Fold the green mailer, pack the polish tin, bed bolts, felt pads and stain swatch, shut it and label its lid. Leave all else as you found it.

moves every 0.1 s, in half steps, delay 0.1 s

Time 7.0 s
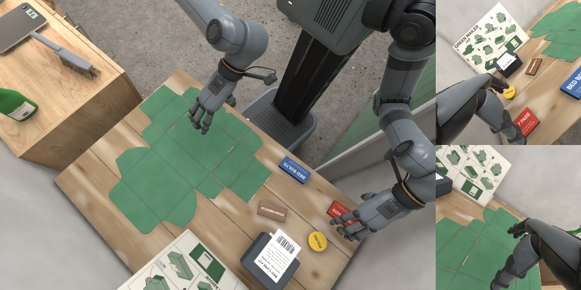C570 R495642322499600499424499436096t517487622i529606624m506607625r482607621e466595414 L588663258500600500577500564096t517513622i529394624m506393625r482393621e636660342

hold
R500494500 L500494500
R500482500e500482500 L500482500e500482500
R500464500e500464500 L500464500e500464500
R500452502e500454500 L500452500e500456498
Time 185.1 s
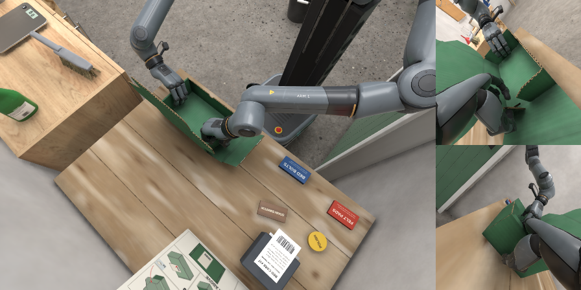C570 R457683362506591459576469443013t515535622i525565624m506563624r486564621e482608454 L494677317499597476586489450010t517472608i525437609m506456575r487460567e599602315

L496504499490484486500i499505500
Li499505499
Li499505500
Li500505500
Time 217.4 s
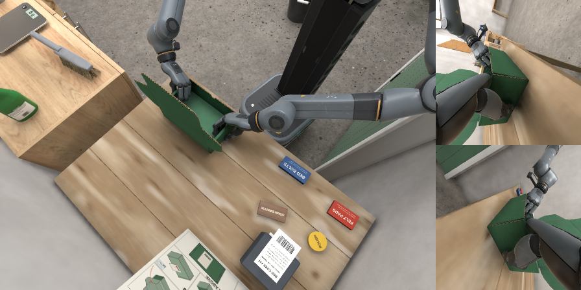C570 R457682361472583451580491440005t516541621i525563623m506563624r486563622e480606469 L503682323459582461574505432005t516454622i525432624m506432624r485431620e619608316

R495526509t500502500i500499500m500499500r500499500 L505526493t501498499i500501500m500501500
R495524507t500499500i500501500m500501500r500501500 L505524495t500501500i500499500m500499500r500499500
R495522509t500499500i500501500m500501500r500501500 Lt500502500m500499500r500498500
R495520509t500498500i500502500m500502500r500502500 L503520492t500502500i500498500m500498500r500497500
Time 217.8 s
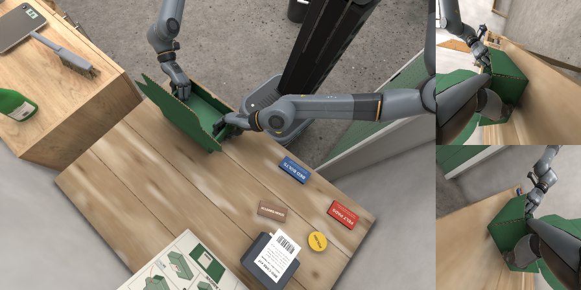C570 R457682361472583451579492440007t516540622i525564624m506564625r486564622e480606470 L503682323459583461574505433008t515455622i526431624m506431624r485431620e619608316

R495518507t500497500i500502500m500502500r500502500 L503518492t500502500i500497500m500497500r500497500
R497512508t500490500i501507500m500506499r500505499 L501512494t500510501i501493500m500493500r499494500
R497498506t501482502i501513501m500511500r499509499 L501500496t501523501i501487500m500488500r499489500
R497462506t501483502i501511501m500508500r499509499 L498468500t501528502i502483501m500484501r499486501
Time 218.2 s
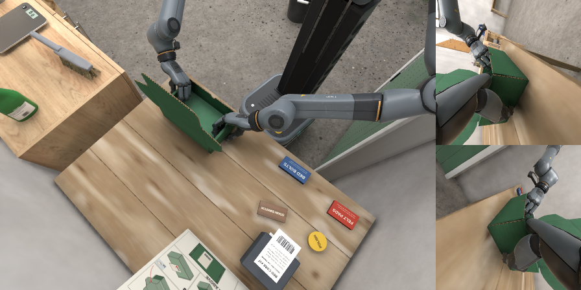C570 R456682362471583452579492440023t516532622i526571624m506570624r485570621e480605472 L503682323460583461574504432024t515465623i526424624m506424624r485424620e620607316

R499422504t501488501i500505500 L498434502t501528501i502482500m500482500r499484501
R501398504500504498500t500494500i500499500r500502500e482440530 L499412506502498500500t501521500i501485500m500485500r499484500
R499398510505510493500t500497500e480430525 L503414505509492493500t501513500i501492500m500492500r499490500
R487410518514524484500 L506432501518482484500t500507500i500498500m500499500r500497500
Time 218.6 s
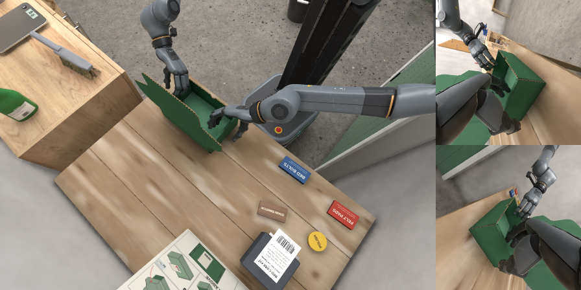C570 R456665363471583453578492438039t517520623i526576624m506575625r485576621e477597477 L503668323461583461575504434070t517492624i528405625m506406625r483406621e622600313

R476422529524536475500 L507452497528474476500t500503500i500502500m500503500r500502500
R469430536526544471500 L506468499532472472500i500504500m500504500r500504500
R468438538526546471500 L508478501532474472500i500504500m500503500r500504500
R468442538528546472500 L510484501525478477500i500504500m500502500r500503500
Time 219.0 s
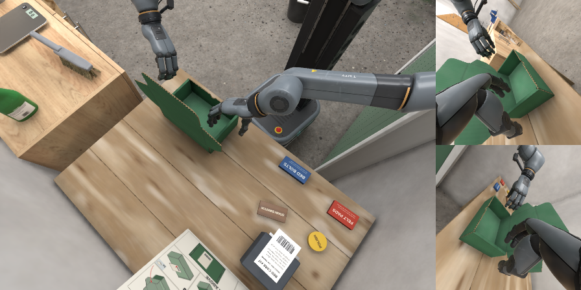C570 R451648370476594475556492418040t517519623i526575625m506575625r485575621e474582481 L505659324483595474586501449072t517496624i528407625m506408625r483407621e619588309

R469442536528544472500 L508486499519484482500r500502500
R476454529522536477500 L504494499512492490500
R481466521517526482500
R490484511509514491500
